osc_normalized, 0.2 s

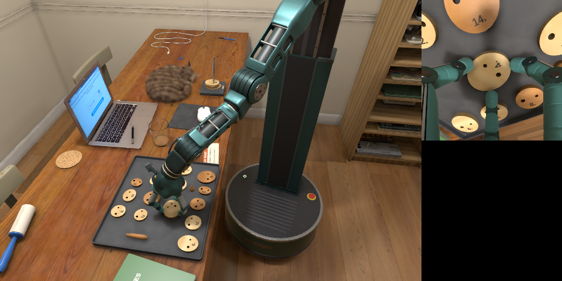R 582 -246 26, 0 0 -100, -67 75 0, 56, tips 0 -37 153, 31 18 153, -31 18 153. Base. Camera 1057 119 827, -68 -31 -67, -40 91 -2

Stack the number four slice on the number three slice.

[0.000, 0.000, 0.000, 0.000, 0.000, 0.000, 0.34, 0.000, 0.006, 0.000, -0.022, -0.014, 0.000, 0.016, -0.011, 0.000, 0.000, 0.000, 0.000]
